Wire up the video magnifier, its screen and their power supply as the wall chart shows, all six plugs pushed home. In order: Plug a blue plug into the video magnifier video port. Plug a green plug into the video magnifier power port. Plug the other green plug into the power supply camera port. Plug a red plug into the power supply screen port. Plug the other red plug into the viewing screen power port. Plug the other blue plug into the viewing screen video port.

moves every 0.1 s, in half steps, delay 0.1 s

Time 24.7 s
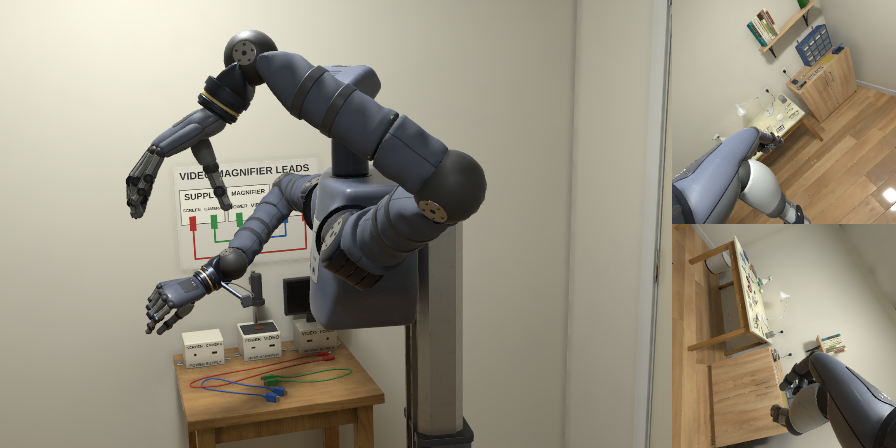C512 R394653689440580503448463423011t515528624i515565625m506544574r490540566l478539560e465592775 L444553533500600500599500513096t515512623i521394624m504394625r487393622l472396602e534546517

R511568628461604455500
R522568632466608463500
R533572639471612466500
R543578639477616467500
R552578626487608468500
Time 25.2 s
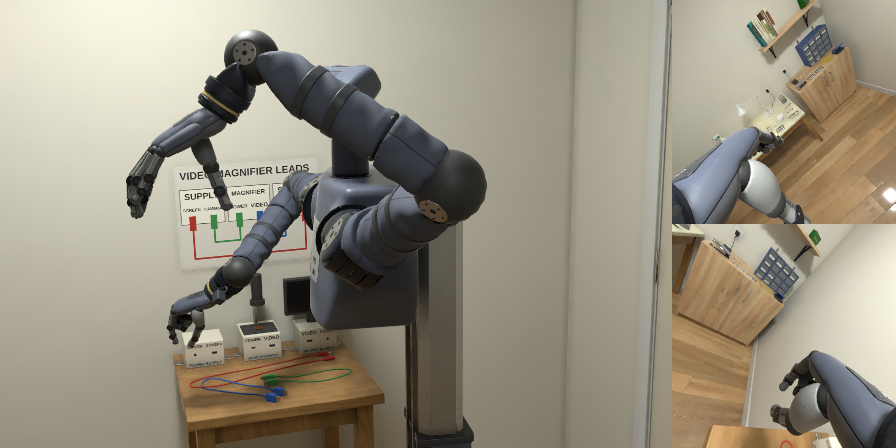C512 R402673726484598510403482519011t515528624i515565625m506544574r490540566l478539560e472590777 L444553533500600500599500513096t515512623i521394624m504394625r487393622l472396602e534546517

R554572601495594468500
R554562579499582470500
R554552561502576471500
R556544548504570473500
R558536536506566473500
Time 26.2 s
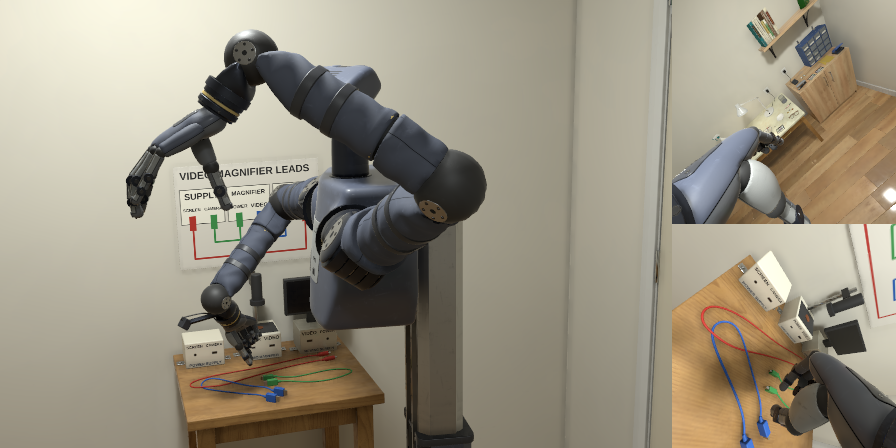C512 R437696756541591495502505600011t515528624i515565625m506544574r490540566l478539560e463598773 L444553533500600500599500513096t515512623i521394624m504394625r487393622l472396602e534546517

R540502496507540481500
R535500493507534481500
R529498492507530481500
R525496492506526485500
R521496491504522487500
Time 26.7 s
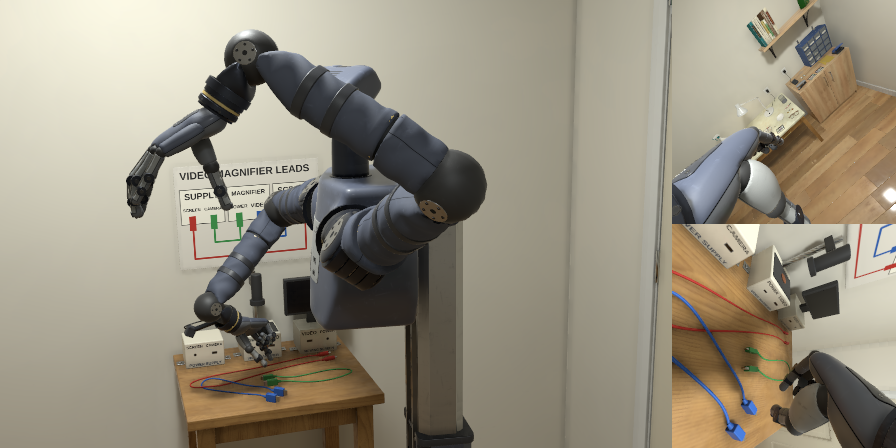C512 R447696754553583485535494594011t515528624i515565625m506544574r490540566l478539560e460602771 L444553533500600500599500513096t515512623i521394624m504394625r487393622l472396602e534546517

R517496491504518487500
R513496494502514490500
R509498495503510493500
R506498497501506496500
hold
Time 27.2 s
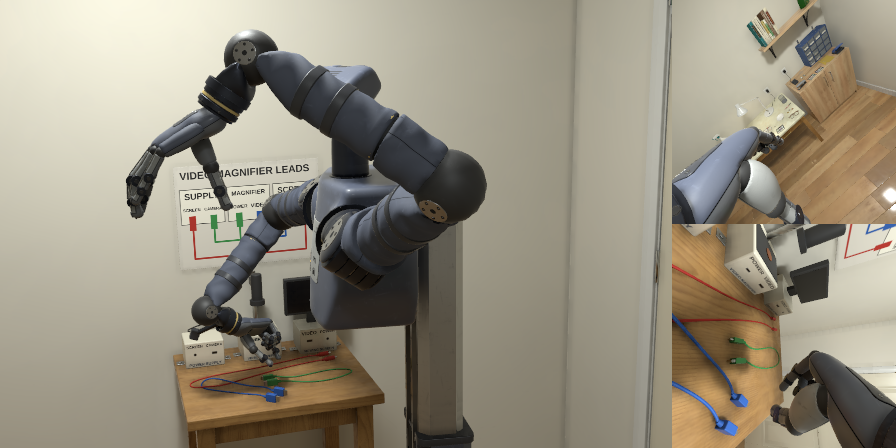C512 R451695752558579480547488588011t515528624i515565625m506544574r490540566l478539560e459604770 L444553533500600500599500513096t515512623i521394624m504394625r487393622l472396602e534546517

hold
R500502500
R500508500497500496500
R500516500495500491500
R498528500494500485500
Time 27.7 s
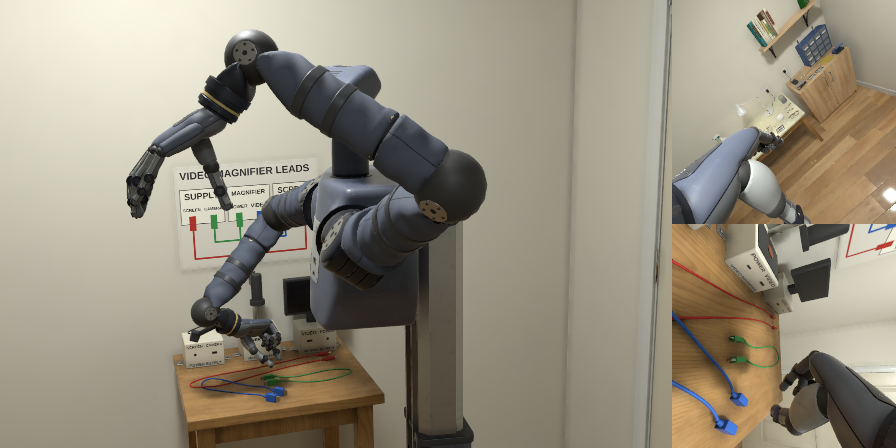C512 R451696752560577479547488588011t515528624i515565625m506544574r490540566l478539560e458605770 L444553533500600500599500513096t515512623i521394624m504394625r487393622l472396602e534546517

R496536501491500481500
R498538500489500481500
R498534500489500481500
R500526502492500485500
R500518500497500490500
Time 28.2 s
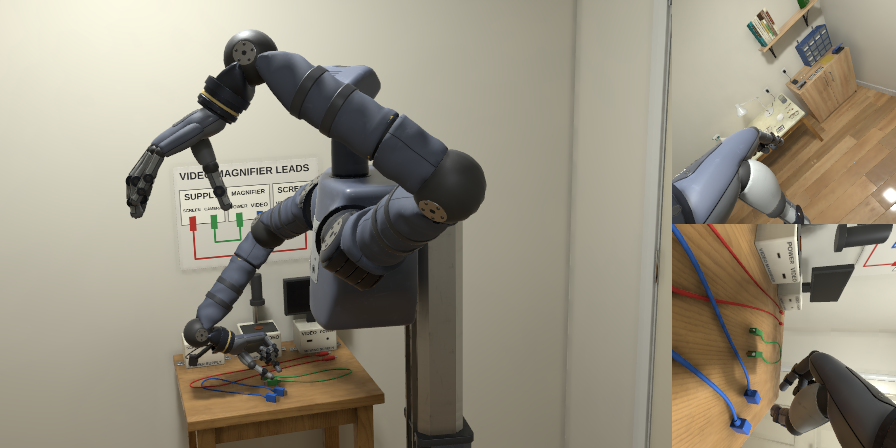C512 R451705751572564472545488588011t515528624i515565625m506544574r490540566l478539560e452614763 L444553533500600500599500513096t515512623i521394624m504394625r487393622l472396602e534546517

R500510500
R500504500500500500500
hold
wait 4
R500498500 L500502500
L500506500
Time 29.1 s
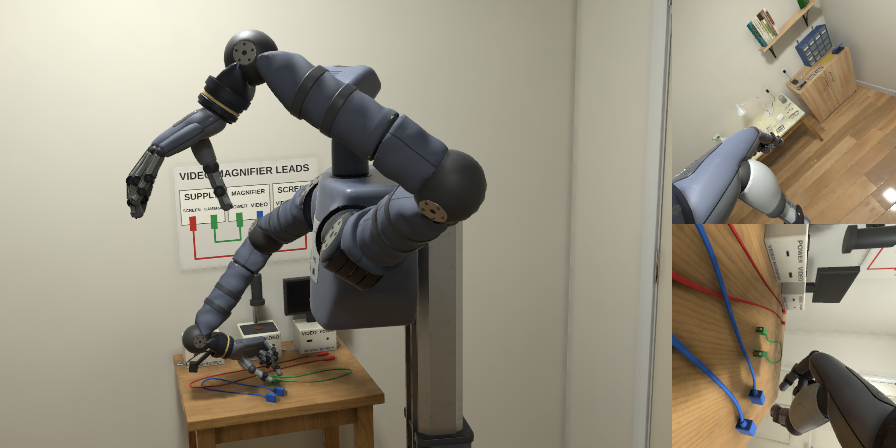C512 R451706751573562471545488589011t515528624i515565625m506544574r490540566l478539560e451617761 L444553533500600500599500513096t515512623i521394624m504394625r487393622l472396602e534546517

Re505504507 L500512500e500512500
Re508508511 L500518500e500520502
Re508510513 L500522500e500524502
Re508510513 L500528500e500528500
R500498500e508512515 L500534500e500534500
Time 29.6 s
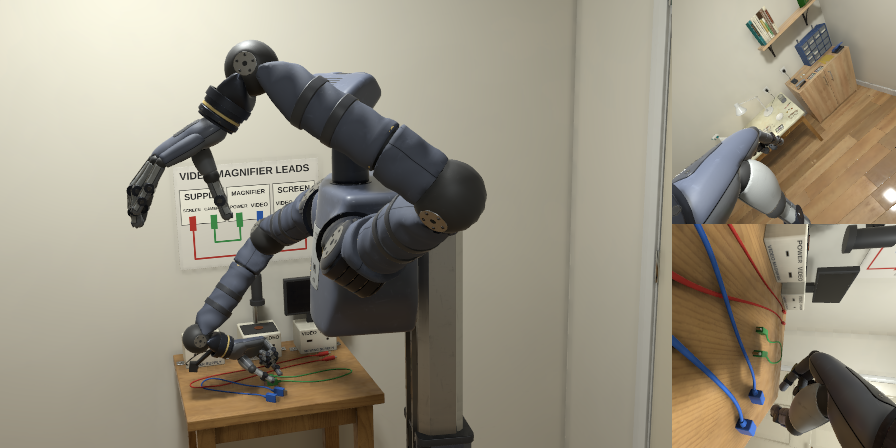C512 R451706751573562472545488589011t515528624i515565625m506544574r490540566l478539560e452618763 L444557533500600500599500513096t515512623i521394624m504394625r487393622l472396602e534550517

Re511514517 L500536500e500538500
Re513516516 L502538500e500540502
Re512518514 L502540500e500540500
Re512518514 L500542500e500540500
Re512518512 L500542500e500542500
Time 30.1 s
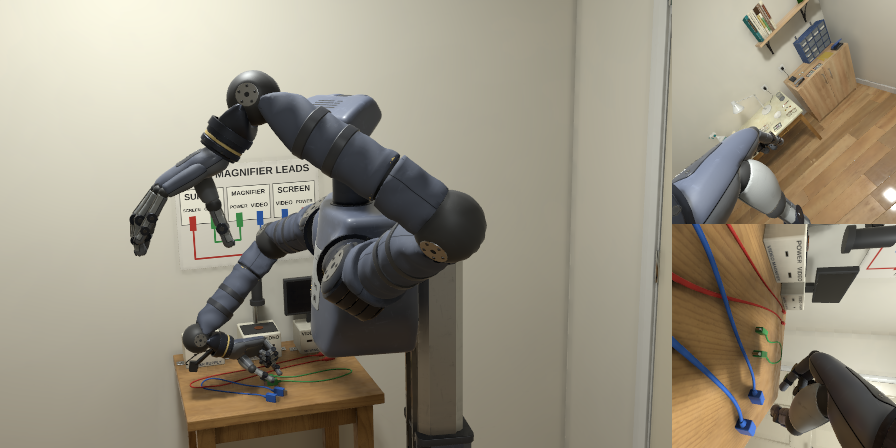C512 R451706751573562472545488589011t515528624i515565625m506544574r490540566l478539560e455622767 L444567533500600500599500513096t515512623i521394624m504394625r487393622l472396602e534561517

Re512520512 L500540500e500542500
Re512520512 L500538500e500538500
R500500500e507516509 L500534500e500534500
Re503508508 L500530500e500530500
R500502500e499504504 L500526500e500526500
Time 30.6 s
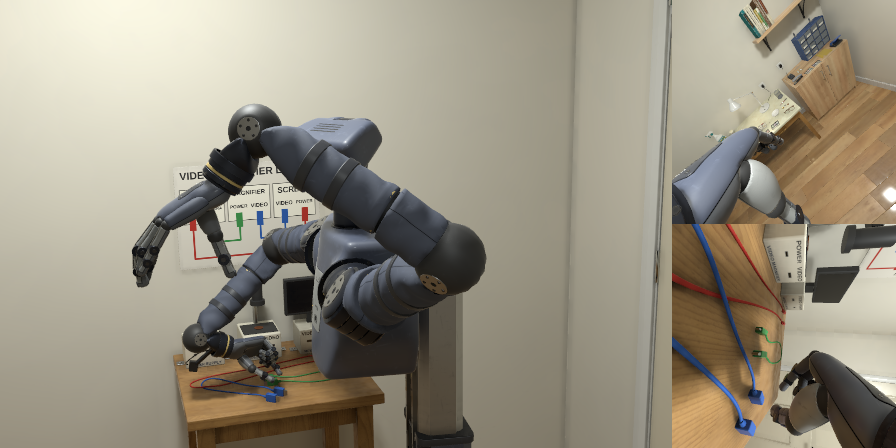C512 R451706752573562472545488589011t515528624i515565625m506544574r490540566l478539560e458627770 L444578533500600500599500513096t515512623i521394624m504394625r487393622l472396602e534571517

Re499502504 L500522500e500522500
L500516500e500516500
L500508500
hold
hold
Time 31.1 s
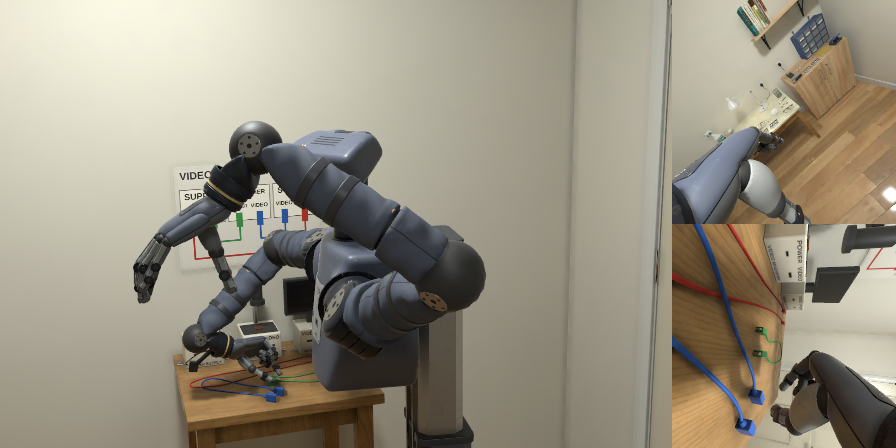C512 R451706752573562471545488589011t515528624i515565625m506544574r490540566l478539560e458628771 L444583533500600500599500513096t515512623i521394624m504394625r487393622l472396602e534576517

hold
R502512498500496500500
R503524493498490500500
R503536493498488500500
R503540495500490500500
R502534498500494500500
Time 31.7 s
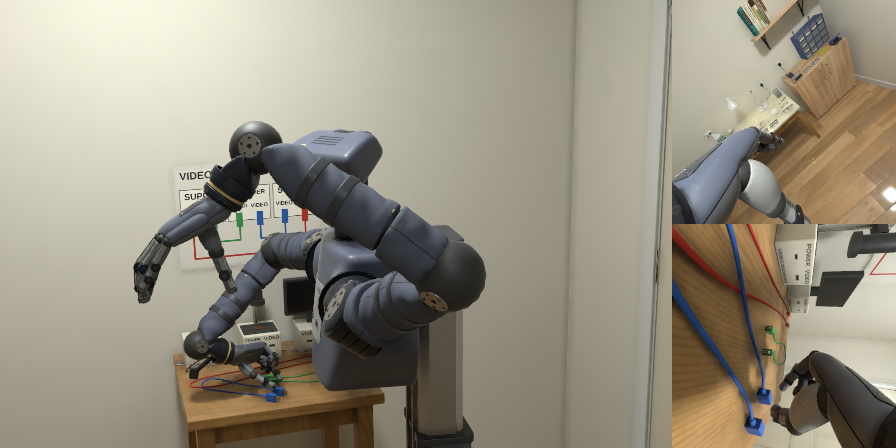C512 R452711751575561475540488591011t515528624i515565625m506544574r490540566l478539560e456630770 L444583533500600500599500513096t515512623i521394624m504394625r487393622l472396602e534576517

R502522500
R500512500
R500504500
hold
Rt501505500i500496500
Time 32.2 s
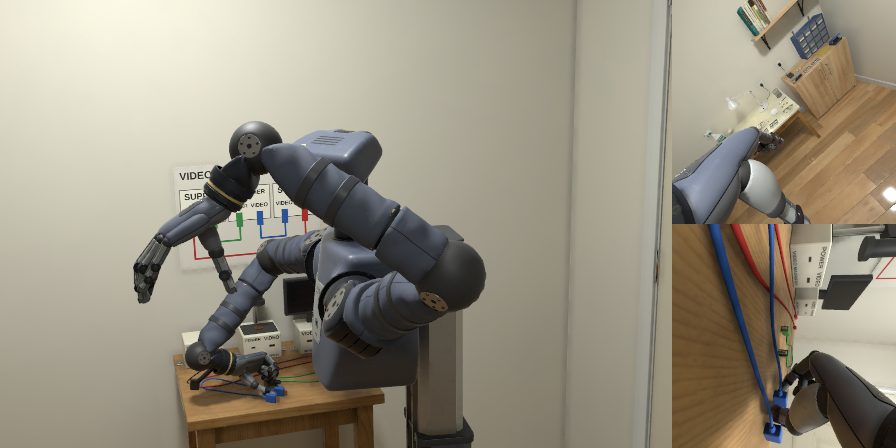C512 R452716750576561477537489592011t514528624i515565625m506544574r490540566l478539560e454633768 L444583533500600500599500513096t515512623i521394624m504394625r487393622l472396602e534576517

Rt501506500i501495500
Ri501495500
Rt500505500i500495500
Rt500505500i500495500
Rt500505500i500496500
Rt501504498i501495498r500500499
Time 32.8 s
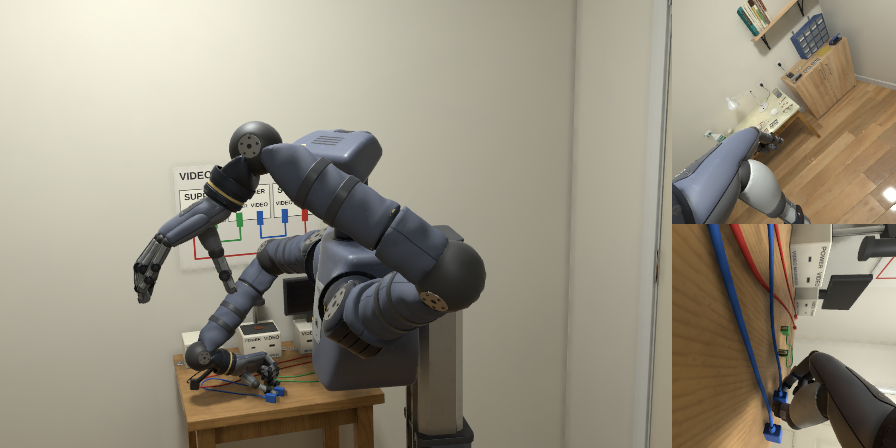C512 R452716750575561477537489592002t515534625i516559626m506544574r490540566l478539560e454633768 L444583533500600500599500513096t515512623i521394624m504394625r487393622l472396602e534576517

Rt502509496i502491496m500500497r500500497l501500498
R500498500t502513495i503487494
R500492500500498500500i502488496m500500497r500500497l501501497
R500484498500492500500t501512496m500500497r500500497l501501497
R500476498500482500500m500500497r500500497
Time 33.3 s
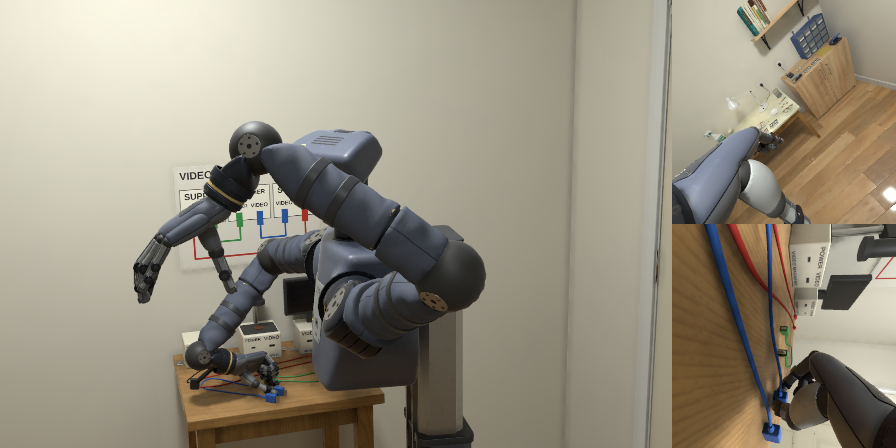C512 R452715751576561478537488592000t515535624i517557625m506544571r490540563l479539558e454632768 L444583533500600500599500513096t515512623i521394624m504394625r487393622l472396602e534576517

R499470496500474500500m500500497r500500497l500500498
R499468494500468500500m500500497r500500497l500500498e492480501
R499470496500468498500e481472497
R500482498500480498500m500500497r500501497l500501498
R500494498500492500500 L500500500
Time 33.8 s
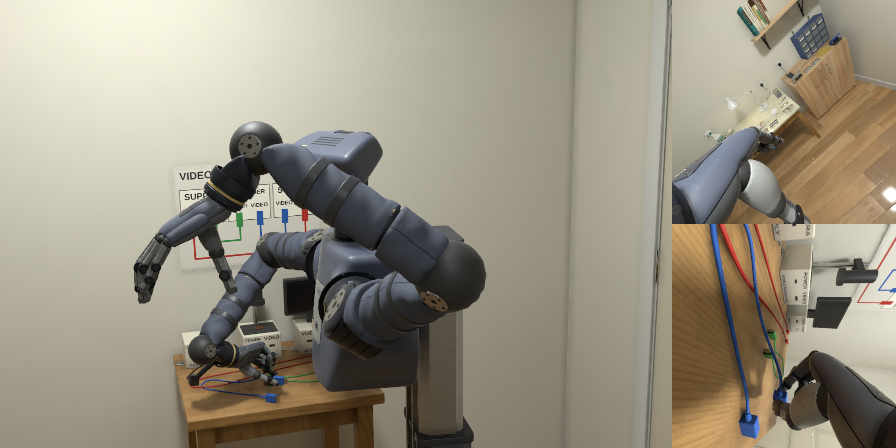C512 R452708750579561496514489598000t515536624i516557625m506544567r490540559l479540554e453628769 L444583533500600500599500513096t515512623i521394624m504394625r487393622l472396602e534576517

R500500500m500500497l500501498
hold
Rm500501498r500501499
hold
R500500500500500498500
R499496506495494495500r499502499l500501499
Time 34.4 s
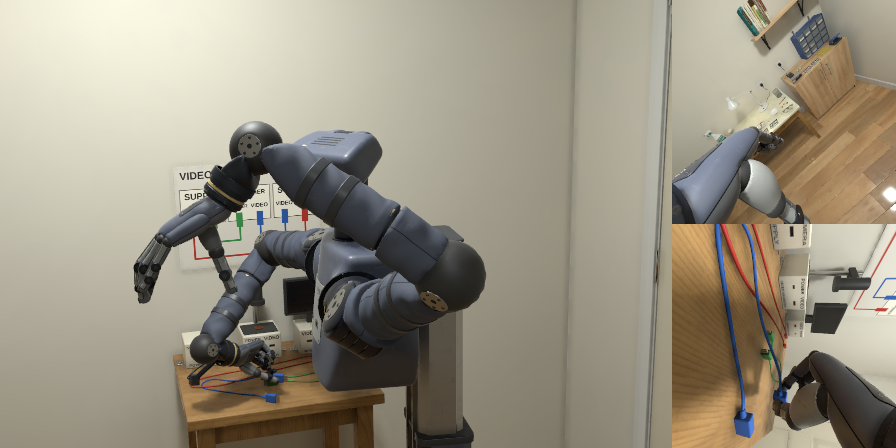C512 R452707750579561499510489599001t515536624i516557625m506545563r490541557l478541552e453627769 L444583533500600500599500513096t515512623i521394624m504394625r487393622l472396602e534576517

R498492514490488489500
R497490521485482484500e498490500
R498490525483478480500e496484501
R496492527483476478500
R496494527483474478500
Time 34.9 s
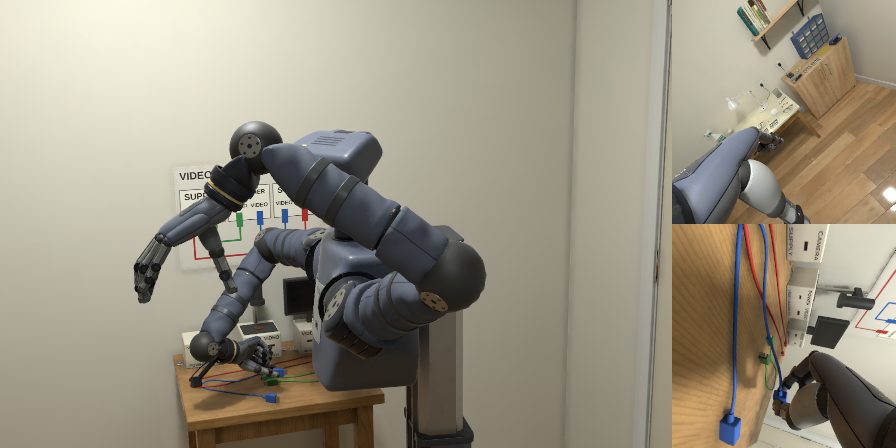C512 R452705755585552503497498600001t515536624i516557625m506545563r490543556l478542551e453625769 L444583533500600500599500513096t515512623i521394624m504394625r487393622l472396602e534576517

R498496527480474477500
R498496529480476477500
R498498529481476479500
R498498527481474479500
R498500527481474479500
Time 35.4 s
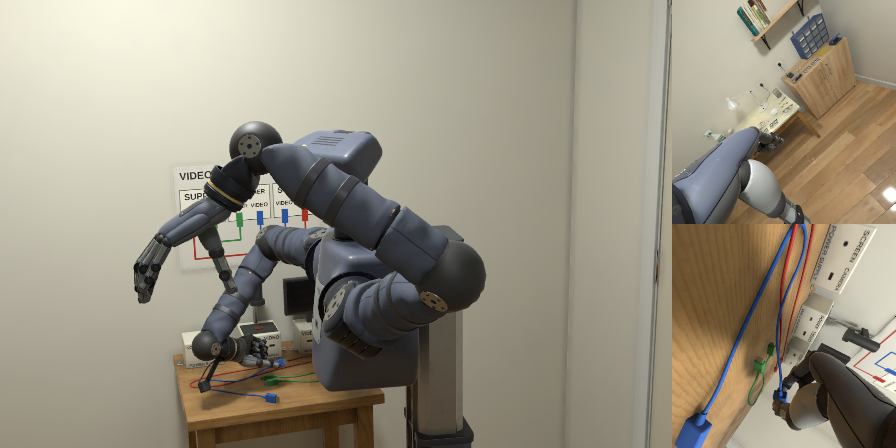C512 R451703763592535516476519595001t515536624i516557625m506545563r490543556l478542551e454624770 L444583533500600500599500513096t515512623i521394624m504394625r487393622l472396602e534576517

R498500527481476479500
R498500527481476479500
R498502527481474479500
R498502527481474479500
R500502526481476479500
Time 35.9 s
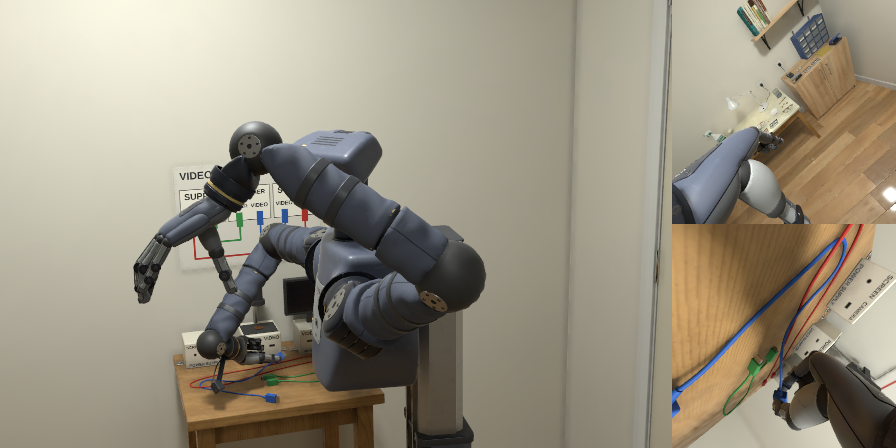C512 R450703771592520533461543582001t515536624i516557625m506545563r490543556l478542551e456623771 L444583533500600500599500513096t515512623i521394624m504394625r487393622l472396602e534576517

R500502526481476479500
R500502526481474479500
R500502524481474479500
R500504526481476479500
R500504526481476479500
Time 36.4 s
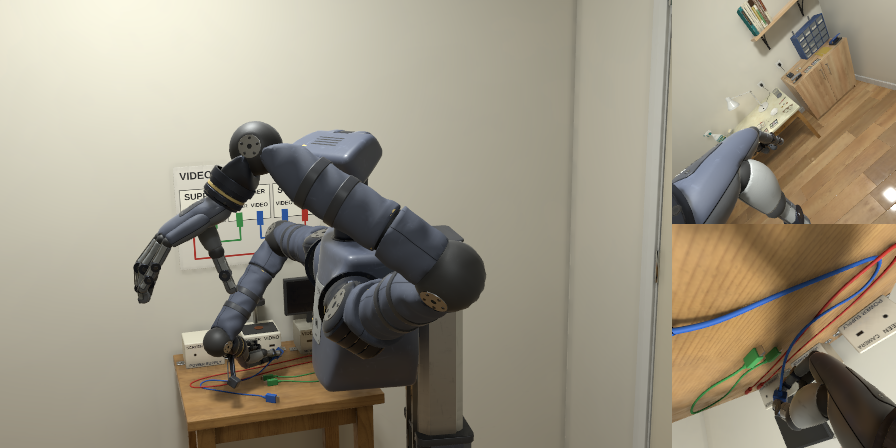C512 R450703779585509551456565562001t515536624i516557625m506545563r490543556l478542551e460622773 L444583533500600500599500513096t515512623i521394624m504394625r487393622l472396602e534576517

R500502526481474479500
R500502526481474479500e526500508
R500504526481476479500e526502508
R500504526480476477500
R498504527481474479500
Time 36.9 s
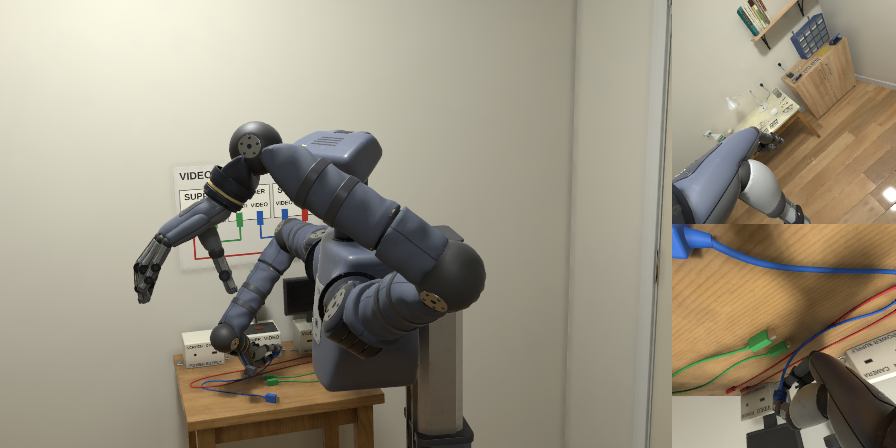C512 R449704786573504569459583538001t515536624i516557625m506545563r490543556l478542551e466621775 L444583533500600500599500513096t515512623i521394624m504394625r487393622l472396602e534576517

R498504529481476479500
R500506528481476479500
R500506526481474479500
R498506527481474479500
R498508529481476479500
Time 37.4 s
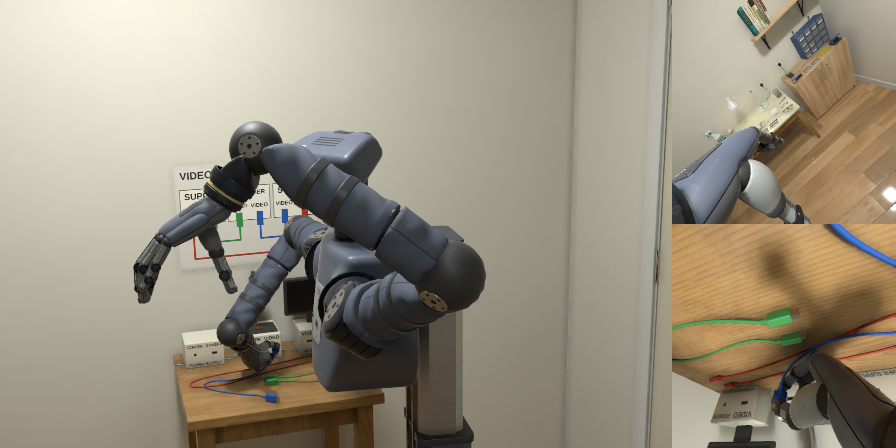C512 R448705794555505583472595513001t515536624i516557625m506545563r490543556l478542551e472619777 L444583533500600500599500513096t515512623i521394624m504394625r487393622l472396602e534576517

R498508527483476478500
R497508523485480480500
R497506521486484486500
R497508521491490491500
R497508519495494497500
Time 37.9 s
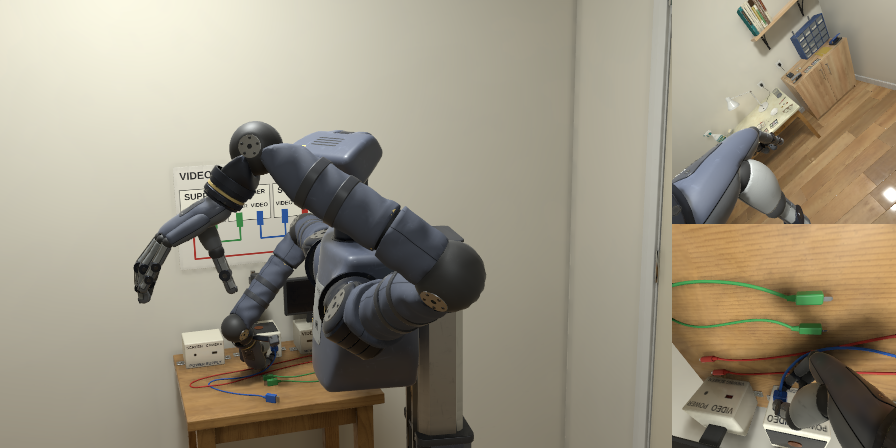C512 R447708802539510592489599494001t515536624i516557625m506545563r490543556l478542551e476618778 L444583533500600500599500513096t515512623i521394624m504394625r487393622l472396602e534576517

R498504510
R499502504500500500500
R500500500
hold
hold
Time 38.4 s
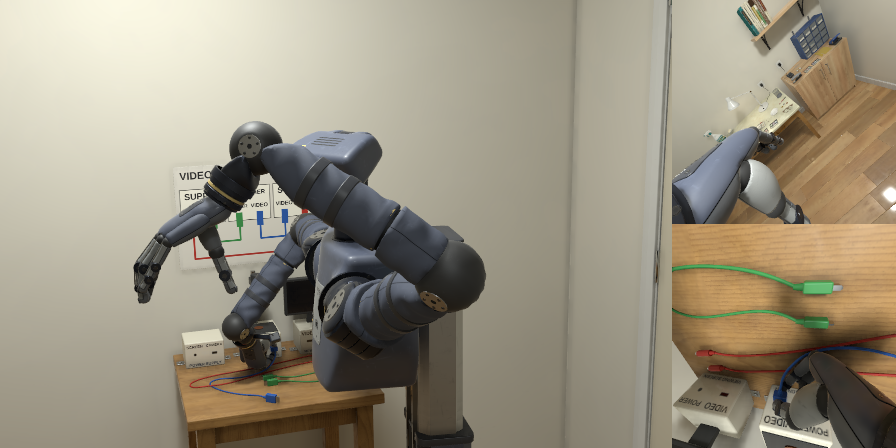C512 R446709804537511592491599492001t515536624i516557625m506545563r490543556l478542551e476619778 L444583533500600500599500513096t515512623i521394624m504394625r487393622l472396602e534576517

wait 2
R499502504502500500500
R499506508504500499500
R499506508504500499500
R499504508
R501500508
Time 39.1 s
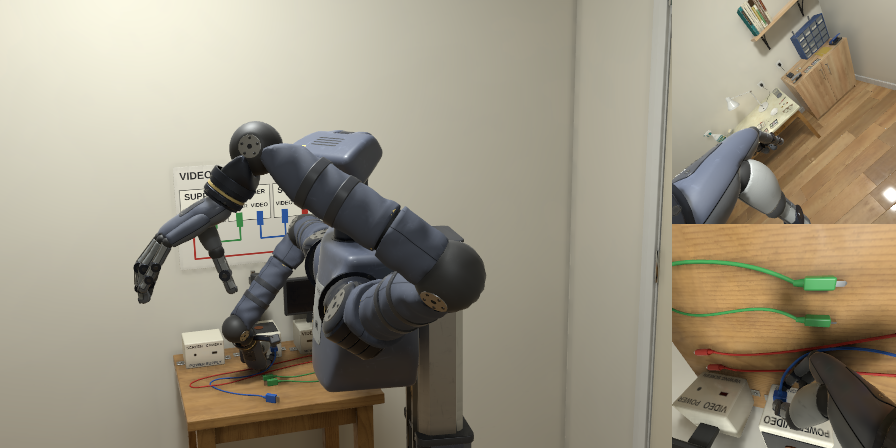C512 R446710805537509592491599494001t515536624i516558625m506545563r490543556l478542551e474619777 L444583533500600500599500513096t515512623i521394624m504394625r487393622l472396602e534576517

R501500506
hold
hold
hold
R499498508498500500500t502520493i503480492r500500501l501499501
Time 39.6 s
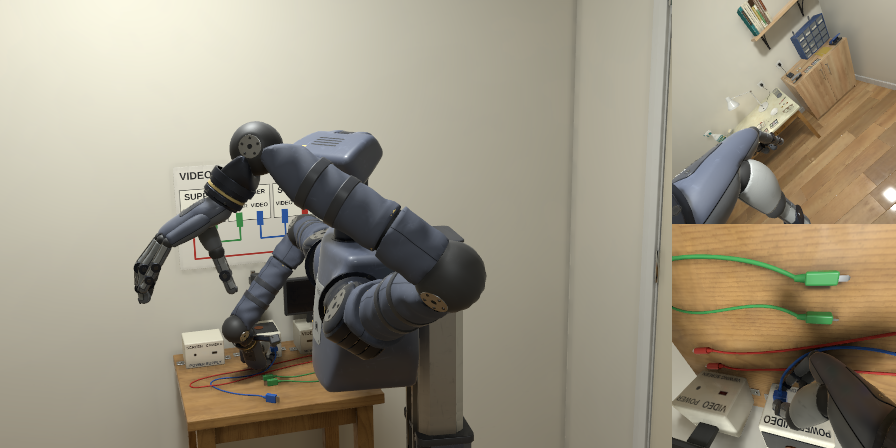C512 R446710806537509592491599494001t515536624i516558625m506545563r490543556l478542551e474619777 L444583533500600500599500513096t515512623i521394624m504394625r487393622l472396602e534576517

R498498514496500501500t503529487i505472485
R497498519i505471485
R497498521t503529487i506471485r500500499
R495500521500500498500l500501499
R493502523
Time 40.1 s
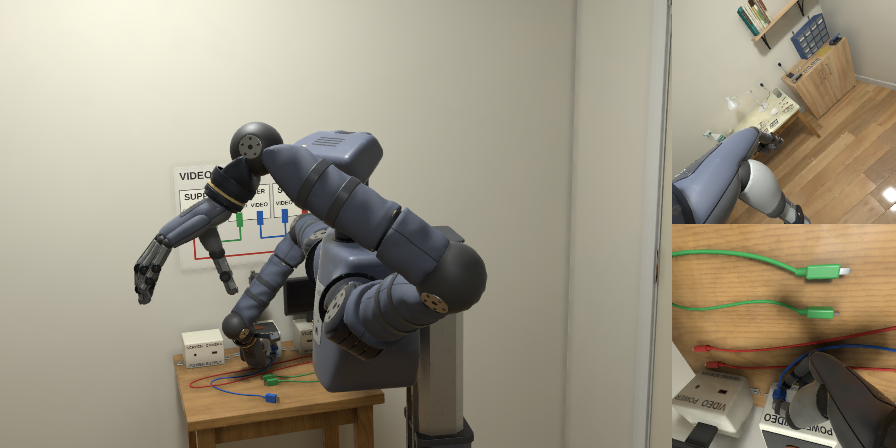C512 R446709808537511592491599492000t516537624i517557625m506545563r490543557l478541552e475619778 L444583532500600500599500513096t515512623i521394624m504394625r487393622l472396602e534576517

hold
R498500516
hold
hold
R501500504504500501500
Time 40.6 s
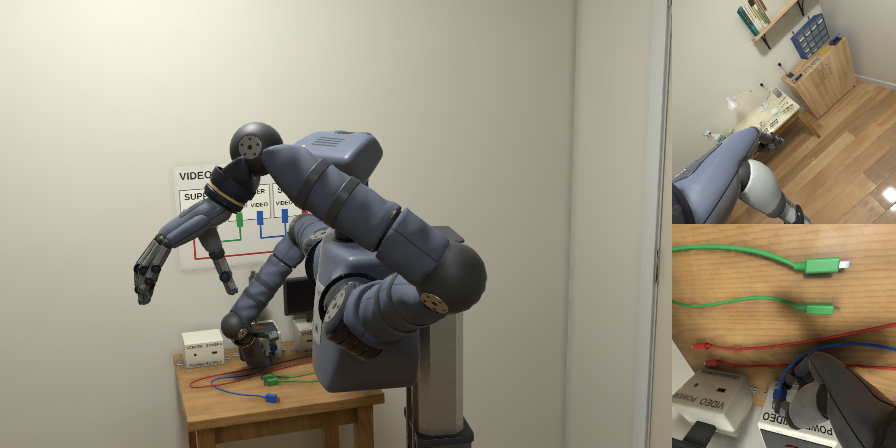C512 R445710809538511592492599491000t517537624i516557625m506545563r490543556l478542551e475619777 L444583532500600500599500513096t515512623i521394624m504394625r487393622l472396602e534576517

R501500494507498503500
R501502494
hold
hold
hold
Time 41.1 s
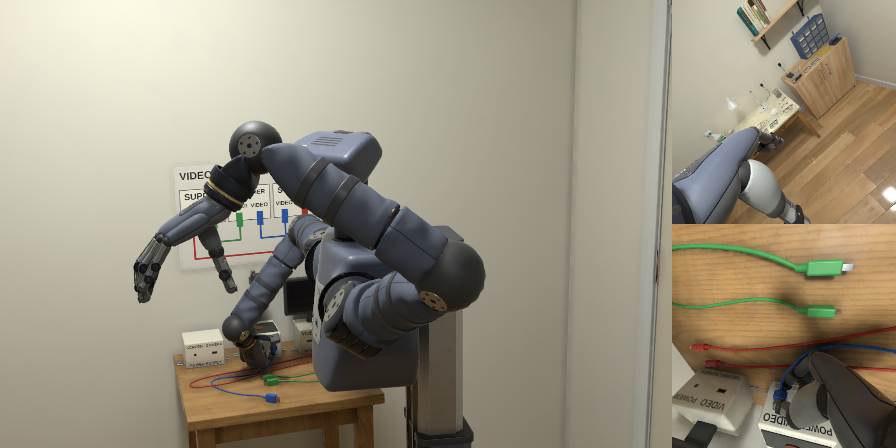C512 R446710808537509593491599494000t515536624i516557625m506545563r490543556l478542551e474619777 L444583533500600500599500513096t515512623i521394624m504394625r487393622l472396602e534576517

hold
R498500502
R497498507
R498498502t502521491i504479490m500500502r500499502l501499502
R500498498t500505498i501495498m500500504r500498507l501499503
R499498496t500493500i499507500m500497508r500498506l501498507
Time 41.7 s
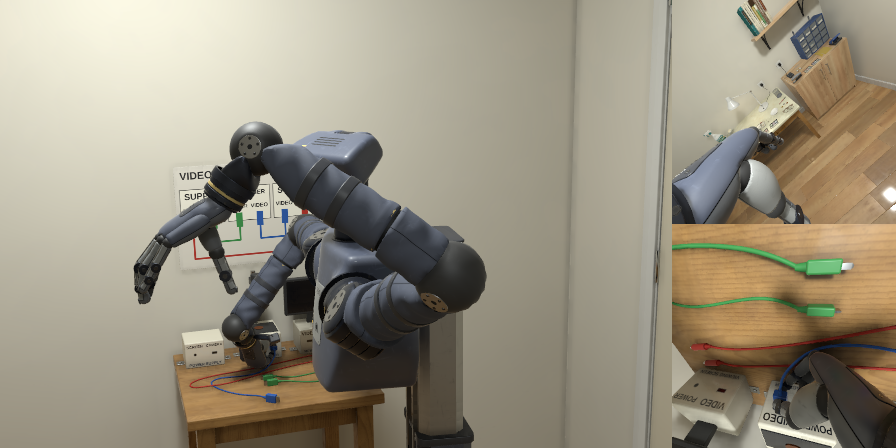C512 R446710808537509593491599494000t515536624i516557625m506545563r490543556l478542551e474619777 L444583532500600500599500513096t515512623i521394624m504394625r487393622l472396602e534576517

Rt500491500i499508500m500499508r500499508l500499504
Rt500491501i499509500
Rt500495500i499505500m500500502r500499503l500500502
Rt500499500i499503500m500500502r500500501
hold
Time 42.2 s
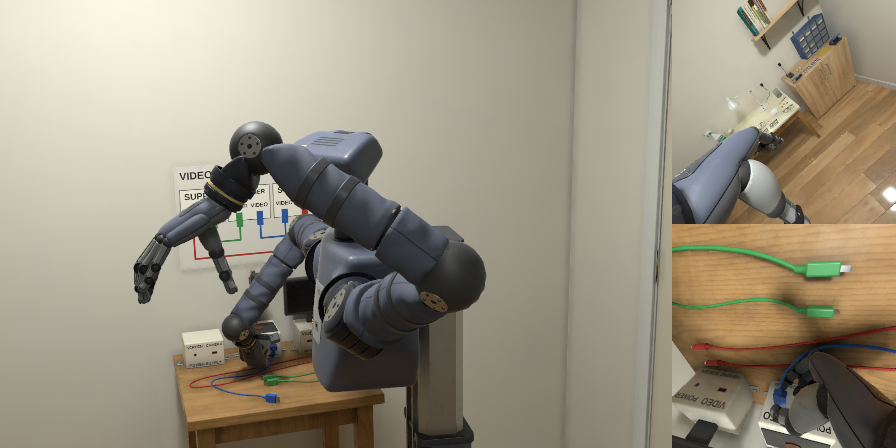C512 R446709808537509593491599494012t515527624i515565625m506544573r490540565l478540557e475619777 L444583532500600500599500513096t515512623i521394624m504394625r487393622l472396602e534576517

hold
R497498496i499503501l500499501
R497494492
R494494485
R490494477496498503500i500499500l501500501
